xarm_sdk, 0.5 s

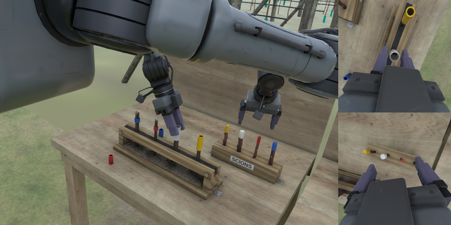R 655 -237 197, 38 18 -91, 42 -91 0, 94. L 471 -45 168, 8 -42 -90, -99 -17 -1, 34. Base. Camera -220 -513 627, 73 53 -43, 61 -79 6
right.set_servo_cartesian([654.8, -237.3, 197.1, -179.9, -24.9, 24.7])
right.set_gripper_position(850)
left.set_servo_cartesian([471.1, -45.3, 167.9, -179.7, -25.4, -80.6])
left.set_gripper_position(303)
base.move(0.0, 0.0, 0.0)

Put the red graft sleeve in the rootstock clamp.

right.set_servo_cartesian([654.7, -237.2, 197.1, -179.9, -24.9, 24.7])
left.set_servo_cartesian([471.2, -44.9, 180.9, -179.6, -25.4, -80.7])
left.set_gripper_position(344)
base.move(0.0, 0.1, 0.0)
